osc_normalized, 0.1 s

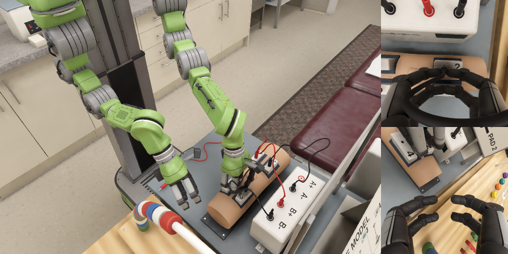R 577 -212 901, 58 0 -82, 71 -50 50, 22, tips 18 -19 131, 18 19 130, -18 19 130, -18 -19 131. L 631 -58 852, 21 -1 -98, 1 -100 1, 6, tips 19 10 130, 18 -12 131, -18 -5 131, -18 5 131. Base. Camera 870 -447 1566, -54 47 -70, 71 70 -7

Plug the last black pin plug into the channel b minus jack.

[0.000, 0.000, 0.000, 0.000, 0.000, 0.000, 0.66, 0.000, 0.000, 0.000, 0.000, 0.000, 0.000, 0.000, 0.000, 0.000, 0.000, 0.000, 0.000, -0.007, 0.006, -0.019, 0.000, 0.000, 0.000, 1.00, 0.000, 0.000, 0.000, 0.000, 0.000, 0.000, 0.000, 0.000, 0.000, 0.000, 0.000, 0.000, 0.000, 0.000, 0.000]
